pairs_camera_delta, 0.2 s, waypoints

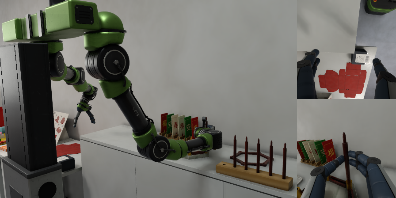R 314 159 1522, 35 -12 93, 94 2 -35, 6, tips 0 -12 145, 12 11 146, -12 11 147. L -448 169 1952, 3 99 14, -71 12 -70, 126, tips 0 75 145, 12 -74 147, -12 -74 147. Base. Camera 509, -3 -99 -14

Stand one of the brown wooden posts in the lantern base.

R: position x=+0 y=+1 z=+0 rotation rx=-0.1 ry=+0.0 rz=+0.1 grip=-6 thumb thumb_x=+0 thumb_y=-1 thumb_z=+0 index index_x=+0 index_y=-1 index_z=+0 middle middle_x=+0 middle_y=-1 middle_z=+0 | L: position x=+0 y=+0 z=+0
